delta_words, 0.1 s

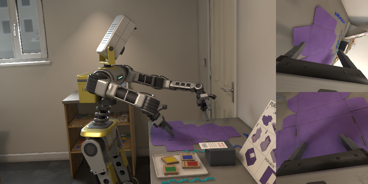R 167 547 1685, 70 72 -2, -3 0 -100, 110. L 412 483 1781, 12 65 -75, -3 -75 -66, 110. Base. Camera 565, -1 18 98, 100 6 0

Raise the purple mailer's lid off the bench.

R left 1 down 18 near 3 tipleft 2 open 1 L right 2 down 9 near 1 tipaway 14 cw 3 tipleft 1 B500500500
